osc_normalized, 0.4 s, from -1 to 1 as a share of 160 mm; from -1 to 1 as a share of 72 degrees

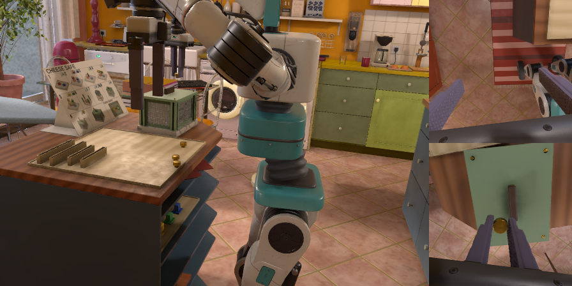R 451 -427 1097, 1 -4 -100, 91 -42 3, 24. L 310 370 1170, 0 0 -100, 0 -100 0, 128. Base. Camera 38 1182 1356, 14 -94 -32, -98 -16 5

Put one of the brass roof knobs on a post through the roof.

[-0.079, -0.098, 0.039, 0.005, 0.010, 0.232, 0.77, 0.000, 0.000, 0.000, 0.000, 0.000, 0.000, -1.00, 0.000, 0.000, 0.000]
